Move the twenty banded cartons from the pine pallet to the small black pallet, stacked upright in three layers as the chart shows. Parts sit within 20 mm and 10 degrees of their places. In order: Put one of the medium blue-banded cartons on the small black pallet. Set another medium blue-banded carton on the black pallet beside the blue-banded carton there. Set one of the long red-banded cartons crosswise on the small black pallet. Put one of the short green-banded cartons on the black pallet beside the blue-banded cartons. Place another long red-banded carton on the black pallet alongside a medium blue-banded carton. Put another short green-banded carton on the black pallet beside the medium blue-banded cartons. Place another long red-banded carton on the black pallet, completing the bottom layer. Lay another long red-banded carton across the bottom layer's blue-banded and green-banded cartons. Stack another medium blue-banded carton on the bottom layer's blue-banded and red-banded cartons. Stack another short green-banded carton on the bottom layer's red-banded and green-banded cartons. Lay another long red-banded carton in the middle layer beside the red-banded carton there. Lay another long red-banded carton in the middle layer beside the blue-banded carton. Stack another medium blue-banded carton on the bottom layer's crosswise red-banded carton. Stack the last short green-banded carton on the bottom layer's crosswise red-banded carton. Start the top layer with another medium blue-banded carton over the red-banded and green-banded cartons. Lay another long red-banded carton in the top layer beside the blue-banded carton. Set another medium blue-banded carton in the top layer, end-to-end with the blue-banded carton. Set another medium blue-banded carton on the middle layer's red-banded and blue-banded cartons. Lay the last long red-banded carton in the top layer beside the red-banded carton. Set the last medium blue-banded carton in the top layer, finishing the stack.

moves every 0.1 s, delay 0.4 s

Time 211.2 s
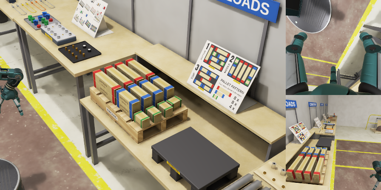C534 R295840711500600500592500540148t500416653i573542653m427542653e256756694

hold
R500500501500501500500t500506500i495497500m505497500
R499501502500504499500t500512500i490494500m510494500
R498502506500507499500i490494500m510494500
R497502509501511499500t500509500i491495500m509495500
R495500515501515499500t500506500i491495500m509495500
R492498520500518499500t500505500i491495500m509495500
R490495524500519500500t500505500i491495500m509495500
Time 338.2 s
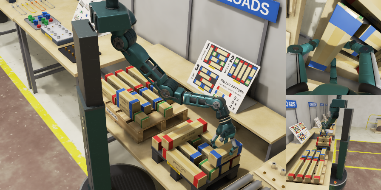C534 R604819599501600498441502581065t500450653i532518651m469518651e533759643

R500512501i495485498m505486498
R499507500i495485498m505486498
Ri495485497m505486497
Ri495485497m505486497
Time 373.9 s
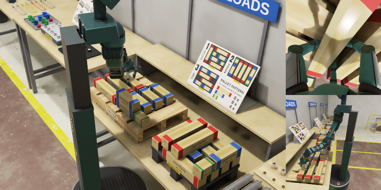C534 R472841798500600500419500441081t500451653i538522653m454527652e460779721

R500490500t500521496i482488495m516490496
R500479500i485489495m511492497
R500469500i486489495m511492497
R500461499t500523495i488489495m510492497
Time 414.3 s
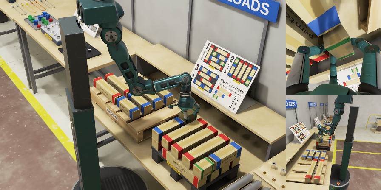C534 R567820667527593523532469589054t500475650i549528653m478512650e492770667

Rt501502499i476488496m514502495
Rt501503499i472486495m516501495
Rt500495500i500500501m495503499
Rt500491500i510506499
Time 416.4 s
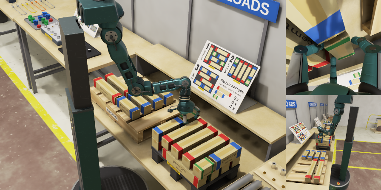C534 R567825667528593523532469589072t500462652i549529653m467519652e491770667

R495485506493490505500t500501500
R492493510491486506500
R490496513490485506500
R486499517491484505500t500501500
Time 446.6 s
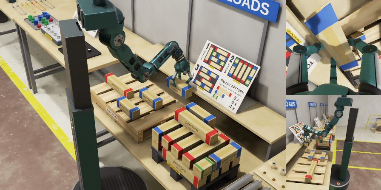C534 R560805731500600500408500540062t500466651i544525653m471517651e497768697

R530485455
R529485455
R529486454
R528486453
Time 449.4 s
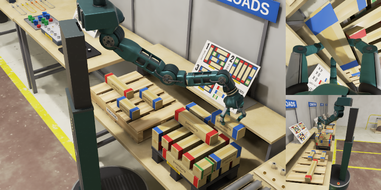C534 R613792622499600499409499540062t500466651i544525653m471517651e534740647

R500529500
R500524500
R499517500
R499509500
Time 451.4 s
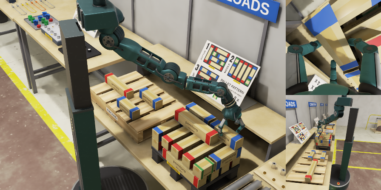C534 R613810623498600499409499540078t500457651i545526653m460523650e535738647

hold
Rm501500500
R500495500i499500500e499496500
R500487500e499488500
R500478500e499483501
R500475501e498482501
R500477501t500499501m500500501e499482501
R500482500t500498501e500480500
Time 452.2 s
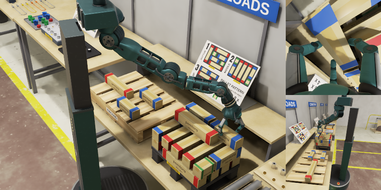C534 R613808623498600499409499540076t500458651i546526653m461522651e535737647

R500491500e501482500
Rt500498501m501500501e501490500
hold
hold
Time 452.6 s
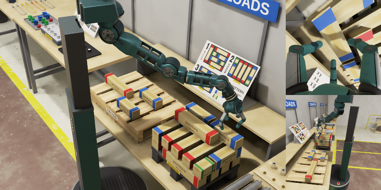C534 R613799623499600499409499540076t500458651i545526653m461523651e535730647

hold
R499499506500503500500
R497500514500505499500
R495501527500508499500
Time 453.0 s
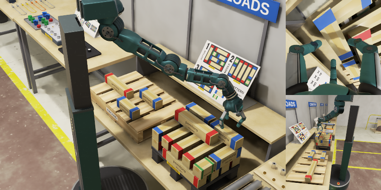C534 R613798623498600499409499540078t500456652i545526653m461522652e535725647

R493501539500509500500
R491500549500510501500
R489501554500510501500
R487501557500510500500
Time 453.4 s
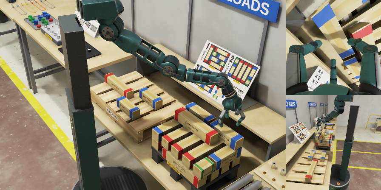C534 R612798627499600499411500545077t500455652i545526653m462522652e534728649

R485502557500510500500
R484502556501510500500
R483503554501509500500
R480505553500509500500
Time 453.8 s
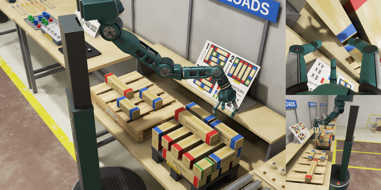C534 R609798647499600499418500557077t500455652i545526653m462522652e529738660

R476507552500509501500
R473509551500509501500
R469512547500509500500
R466515544500509500500
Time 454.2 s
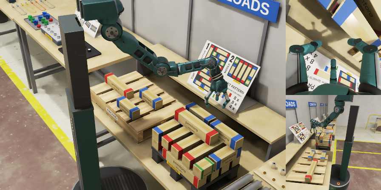C534 R602799670500600500427500568077t500455652i545526653m462522652e524743672

R463517542500509501500
R462517540500508501500
R460518538500508501500
R459518537500508501500
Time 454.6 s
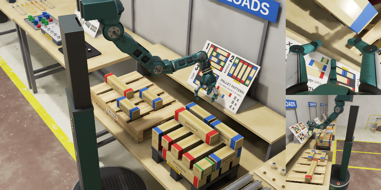C534 R590803691500600500436501577077t500455652i545526653m462522652e518748683

R458519536500508501500
R458518535500508501500
R457518535500509501500
R457517534499509501500
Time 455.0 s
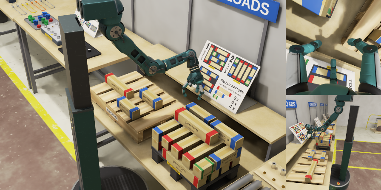C534 R574811707500600499446500584077t500455652i545526653m462522652e508752690

R456517533499508501500
R456517533499508501500
R455517532499508501500
R454515531498508502500
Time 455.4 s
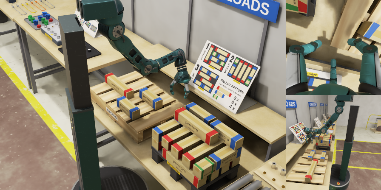C534 R557818722499600499457501590077t500455652i545526653m462522652e500755696

R453514529498508503500
R452512527497508503500
R452511522496509503500
R457508516496509503500
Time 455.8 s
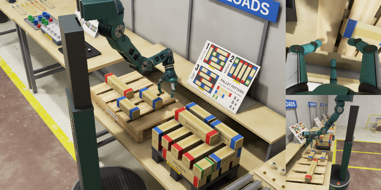C534 R538825736499600497468503595077t500455652i545526653m462522652e494755703

R464506509497508502500
R475504503497507502500
R485502500498505501500
R494501500499503501500
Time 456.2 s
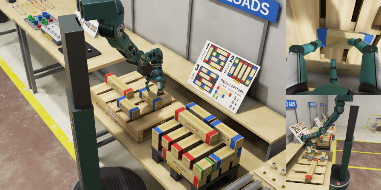C534 R518830746495600492480507598077t500455652i545526653m462522652e489751713

hold
R500500500
hold
Rt500495500i498499499m495503500
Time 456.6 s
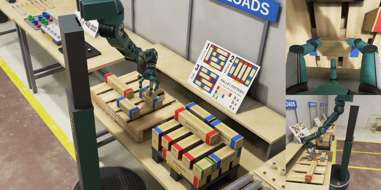C534 R509832748492599489488510599077t500455652i545526653m462522652e486748717

R501500501502500499500t500489500i503502499m491505500
R501501503504500498500t500487500i505503499m489506500
R500504502506499496500t500491500
R499507501508499495500
R498514497507500495500
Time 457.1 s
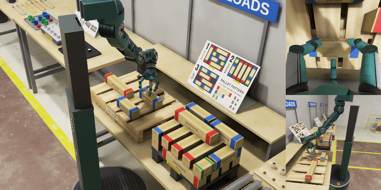C534 R509832748492599488489511599078t500455652i545526653m461522652e486748718

R498518495504501497500
R499517496502501498500
R500513498
hold
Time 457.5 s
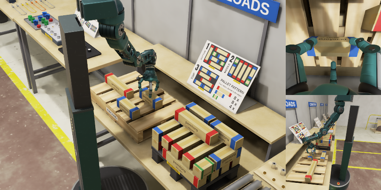C534 R509834749497600496488503599097t500443652i549528652m451528652e483754712

hold
R499500500
hold
hold
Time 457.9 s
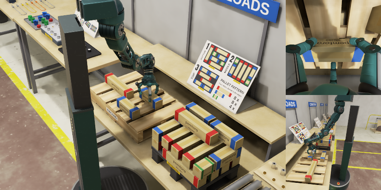C534 R508840747500600500490500599098t500442652i550529652m451529652e482755710

Rt500504500i497498500m503498500
Rt500509500i492496500m508496500
Rt500512500i489494500m511494500
Rt500512500i489494500m511494500
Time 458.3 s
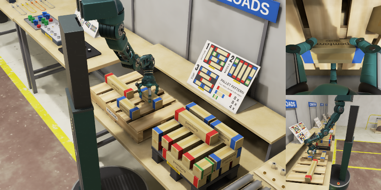C534 R508841747500600500490500599098t500442652i550529652m451529652e482755710

Rt500511500i490494500m502499500
Rt500499500i490494500m499501500
Rt500504499i493496499m510494499
Rt500511497i487492496m519489496
R501499500t500518495i481489493m527485493
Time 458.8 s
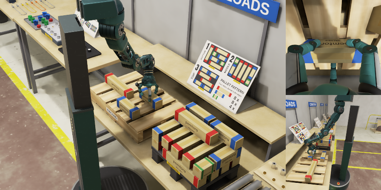C534 R508841747500600500490500599078t500453652i541523652m458524652e482755710

R502494500500499500500
R505487499500497500500t500513497
R516482495500493500500
R529479488500489500500
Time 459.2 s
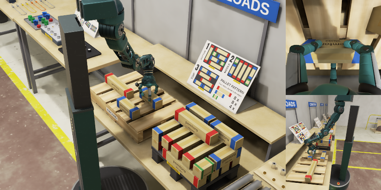C534 R508841747500600500489500599071t500458652i535520652m457525653e482755710

R539478481500488500500
R544476477500489500500
R544475473500490499500
R542473471500491499500
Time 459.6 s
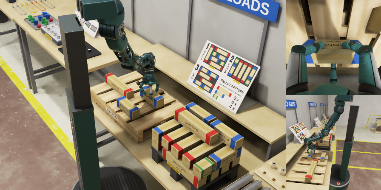C534 R511836747500600500484500599065t500464651i531518651m457525652e482757707

R539471470500492499500
R537469470500493499500
R535468468500494499500
R533467467499494499500
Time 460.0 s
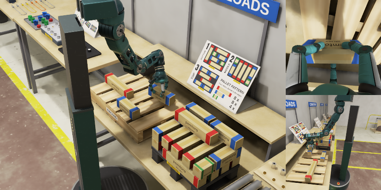C534 R528827737499600500469499595064t500464651i530517651m456525652e486759700

R530465466499494499500
R527464464500495499500
R523465461500495499500
R520466459499496499500
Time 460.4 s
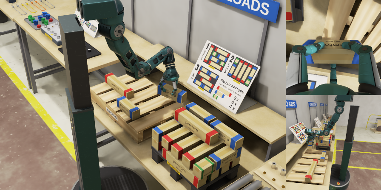C534 R544815725500600501459499591064t500464651i530517651m456525652e490761693

R514470455
R508474451499499499500
R500481447499501499500
R494487446500503500500
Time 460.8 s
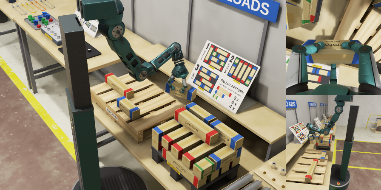C534 R555800709500600501452500588064t500464651i530517651m456525652e494761688

R488492445500505501500
R485495446500506500500
R481497447500507500500
R478499448500507500500
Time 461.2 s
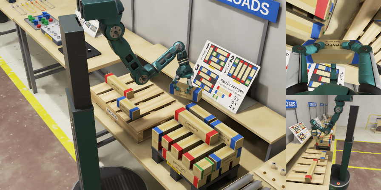C534 R559790689502600500451501587064t500464651i530517651m456525652e495762681

R476501448499508500500
R474504449499509501500
R473509451500510501500
R473514453500510501500
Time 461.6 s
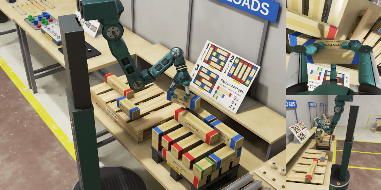C534 R553788667501600501458500591064t500464651i530517651m456525652e490765671

R474519456499510500500
R475521459499510500500
R478522466500509500500
R483520473500508499500
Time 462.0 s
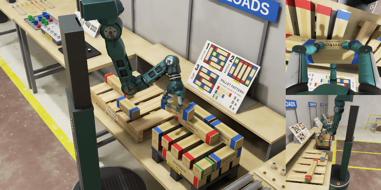C534 R542789646500600501469499595064t500464651i530517651m456525652e482768665

R489516482500506499500
R493511490500504499500
R497506496
hold
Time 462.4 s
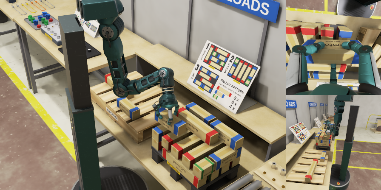C534 R532798629500600501483499599064t500464651i530517651m456525652e472770663

hold
hold
R499505500
R497512500
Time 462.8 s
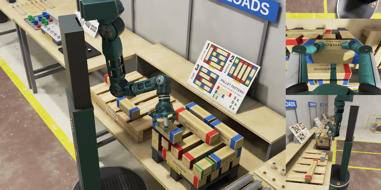C534 R528803623501600502489499599064t500464651i530517651m456525652e469770663

R497515500
R498513500
R500507500
hold
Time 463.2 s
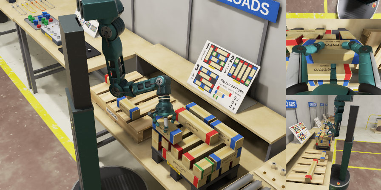C534 R528805623501600501489499599064t500464651i530517651m456525652e468770663

hold
hold
Rt500507498i489494496m524486494
R500498500t500498500i498499500m515491498
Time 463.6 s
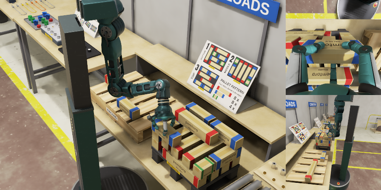C534 R528810623501600501489499599064t500464651i530517651m456525652e466770664

R500497500t500489502i509505502m504498500
R500496500t500486502i513507502m501500500
R500493500t500487501i514508501
R500489501500499500500t500491500i511506500
R499481505499497500500t500497500i504502500
R497475512499493500500t500501500i499500500
R494478528499488501500
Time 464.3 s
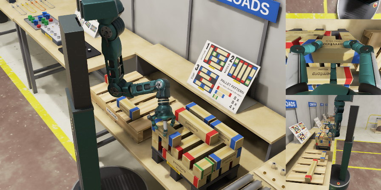C534 R528809623501600501489499599075t500455652i537521652m456525653e466770664

R491486543499484501500
R488494552500482501500
R487499554501482501500
R486503555501482501500
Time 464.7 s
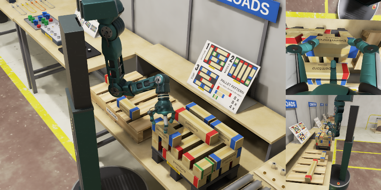C534 R527802626502600500484500599086t500448653i545526653m456525653e467770664

R486505555501483501500
R485507554501483501500
R484508554501483501500
R482509554501482501500
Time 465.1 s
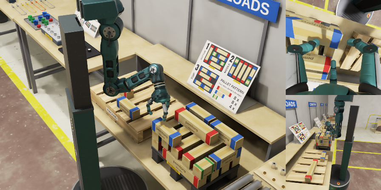C534 R523798645500600499461501592084t500450652i544525653m457525652e457770666

R481510553501482501500
R479511552502482501500
R477512551502482501500
R476513550502482501500
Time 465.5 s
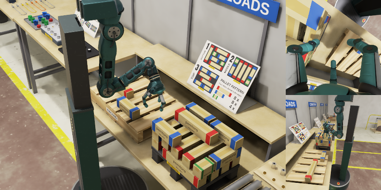C534 R517800668500600498440501580084t500450652i544525653m457525652e450769661

R475513551502482500500
R474513550501483500500
R473513550501483501500
R473513550501482501500
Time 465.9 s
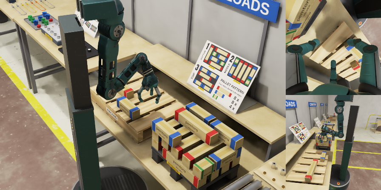C534 R509804689499600498421501562084t500450652i544525653m457525652e453769655

R473513549502482501500
R472512549501483501500
R472512549501483501500
R472512549501483500500
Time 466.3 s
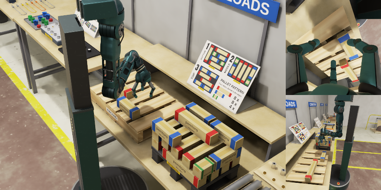C534 R498809709500600499408501540084t500450652i544525653m457525652e459770658

R471512548501483500500
R471512548501483501500
R471512547501482501500
R470512547501482501500
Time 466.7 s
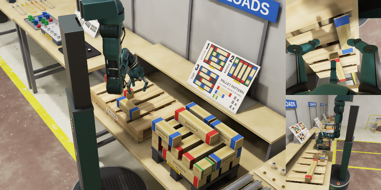C534 R487814729500600499401500516084t500450652i544525653m457525652e463770669

R470511547501483500500
R471512547501483500500
R471512546501482500500
R472513544501481501500
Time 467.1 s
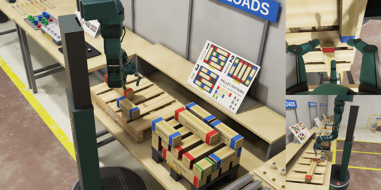C534 R475819749500600499400500491084t500450652i544525653m457525652e461768683

R474514541501482501500
R480514532501484501500
R485513523501487500500
R492511513501491500500
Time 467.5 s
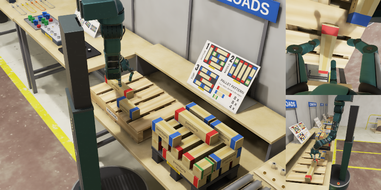C534 R463824769501600499406500466084t500450652i544525653m457525652e457764698

R496507507501494500500
R499504503
hold
hold
